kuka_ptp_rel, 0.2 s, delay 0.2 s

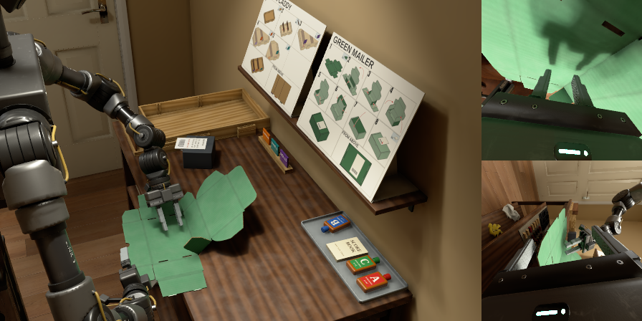R joints 5 37 -62 86 -22 30 85, 263 -70 820, 11 98 -17, -19 19 96, 110. L joints 44 33 -87 92 -35 -14 43, 425 78 816, 7 -58 -81, 99 12 0, 41. Torso joints 885. Base. Camera 131 -1293 1969, 30 78 -55, 93 -36 0

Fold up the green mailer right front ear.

R: PTP_REL {A1 -0.02, A2 0.00, A3 0.13, A4 1.51, A5 0.13, A6 -1.42, A7 0.58}
L: PTP_REL {A1 -0.15, A2 -0.18, A3 -0.07, A4 -0.75, A5 0.25, A6 0.62, A7 -0.59}
